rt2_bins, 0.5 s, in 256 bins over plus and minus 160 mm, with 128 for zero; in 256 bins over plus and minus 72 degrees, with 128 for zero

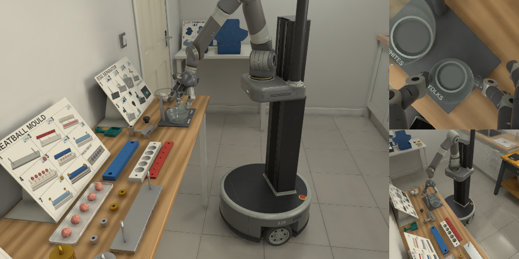R 513 28 916, 31 14 -94, 41 -91 0, 64, tips 0 -50 176, 30 95 177, 0 37 178, -30 95 177. Base. Camera 661 1611 1556, -12 -89 -45, -99 15 -5

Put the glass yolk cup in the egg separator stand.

0 128 129 126 128 128 128 173 128 124 129 128 128 128 128 133 130 128 128 128 128 128 128
